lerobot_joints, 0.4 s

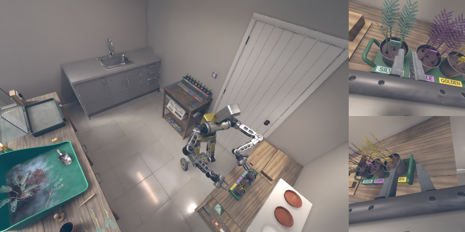R joints 102 49 -123 90 3 8 -68, 611 -156 120, 64 65 -41, 58 -76 -31, 38. L joints 91 32 -109 117 21 -97 -67, 527 158 110, 84 32 -43, 36 -93 0, 13. Torso joints 386. Base. Camera 805 -892 1475, -62 30 -73, 33 94 11
{"right_j1.pos": 101.7, "right_j2.pos": 48.8, "right_j3.pos": -123.1, "right_j4.pos": 90.1, "right_j5.pos": 2.6, "right_j6.pos": 7.6, "right_j7.pos": -68.0, "right_grip.pos": 35, "left_j1.pos": 91.0, "left_j2.pos": 31.7, "left_j3.pos": -109.5, "left_j4.pos": 116.7, "left_j5.pos": 21.5, "left_j6.pos": -97.3, "left_j7.pos": -66.6, "left_grip.pos": 12, "t1.pos": 386.3, "forward.pos": 0.0, "left.pos": 0.0, "turn_left.pos": 0.0}

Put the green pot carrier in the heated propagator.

{"right_j1.pos": 102.2, "right_j2.pos": 40.3, "right_j3.pos": -127.7, "right_j4.pos": 84.9, "right_j5.pos": 7.9, "right_j6.pos": 5.1, "right_j7.pos": -60.1, "right_grip.pos": 35, "left_j1.pos": 92.2, "left_j2.pos": 53.3, "left_j3.pos": -113.2, "left_j4.pos": 127.6, "left_j5.pos": 15.6, "left_j6.pos": -82.1, "left_j7.pos": -63.6, "left_grip.pos": 12, "t1.pos": 385.6, "forward.pos": 0.0, "left.pos": 0.0, "turn_left.pos": 0.0}
